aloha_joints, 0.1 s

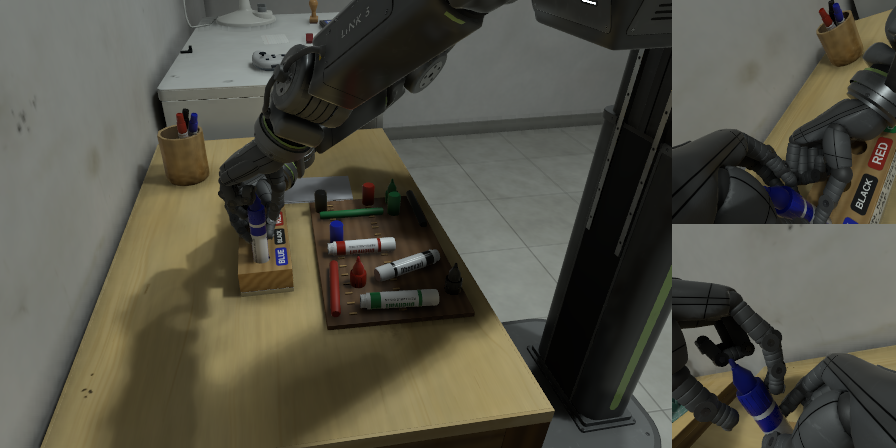R joints 36 5 -49 54 110 -26 -9, 575 118 827, -16 93 -34, 98 18 2, 6, tips 12 27 104, 13 53 105, 6 38 53, -9 36 47, -18 35 43. L joints 97 34 -130 94 60 -24 58, 571 120 865, -4 -6 -100, -89 46 1, 26, tips 13 -20 105, 20 -58 105, 6 -59 105, -8 -34 54, -18 -33 48. Torso joints 736. Base. Camera 555 682 1195, -13 -83 -54, -99 16 -1
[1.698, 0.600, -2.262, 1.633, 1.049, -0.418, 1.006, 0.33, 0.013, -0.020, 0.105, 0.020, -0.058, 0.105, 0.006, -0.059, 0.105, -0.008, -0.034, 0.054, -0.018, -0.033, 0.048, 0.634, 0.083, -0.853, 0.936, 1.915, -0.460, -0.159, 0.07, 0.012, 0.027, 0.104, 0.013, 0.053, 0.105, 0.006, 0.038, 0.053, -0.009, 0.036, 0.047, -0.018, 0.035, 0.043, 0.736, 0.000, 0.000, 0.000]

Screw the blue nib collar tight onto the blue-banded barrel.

[1.526, 0.637, -2.008, 1.723, 0.709, -0.894, 1.686, 0.33, 0.013, -0.020, 0.105, 0.020, -0.058, 0.105, 0.006, -0.059, 0.105, -0.008, -0.034, 0.055, -0.018, -0.033, 0.049, 0.634, 0.084, -0.853, 0.937, 1.915, -0.461, -0.158, 0.00, 0.017, 0.062, 0.085, 0.020, 0.019, 0.086, 0.006, 0.038, 0.053, -0.009, 0.036, 0.046, -0.018, 0.035, 0.043, 0.736, 0.000, 0.000, 0.000]
